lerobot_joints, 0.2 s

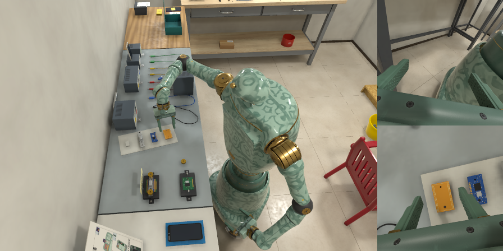R joints 83 76 -73 124 -106 87 -61, 419 -268 922, 6 38 -92, 99 -16 0, 66. L joints -10 30 -13 67 141 -80 73, 238 224 565, 21 -91 -34, -96 -25 7, 110. Torso joints 253. Base. Camera 724 615 2029, -29 -58 -76, -90 44 1
{"right_j1.pos": 83.0, "right_j2.pos": 76.2, "right_j3.pos": -72.6, "right_j4.pos": 124.0, "right_j5.pos": -106.5, "right_j6.pos": 87.4, "right_j7.pos": -61.1, "right_grip.pos": 60, "left_j1.pos": -10.0, "left_j2.pos": 30.1, "left_j3.pos": -12.8, "left_j4.pos": 66.8, "left_j5.pos": 140.7, "left_j6.pos": -80.1, "left_j7.pos": 72.7, "left_grip.pos": 100, "t1.pos": 253.1, "forward.pos": 0.0, "left.pos": 0.0, "turn_left.pos": 0.0}

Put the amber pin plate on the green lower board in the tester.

{"right_j1.pos": 81.9, "right_j2.pos": 76.1, "right_j3.pos": -73.1, "right_j4.pos": 123.8, "right_j5.pos": -106.9, "right_j6.pos": 86.0, "right_j7.pos": -61.0, "right_grip.pos": 46, "left_j1.pos": -10.0, "left_j2.pos": 30.1, "left_j3.pos": -12.8, "left_j4.pos": 66.8, "left_j5.pos": 140.7, "left_j6.pos": -80.1, "left_j7.pos": 72.7, "left_grip.pos": 100, "t1.pos": 253.1, "forward.pos": 0.0, "left.pos": 0.0, "turn_left.pos": 0.0}
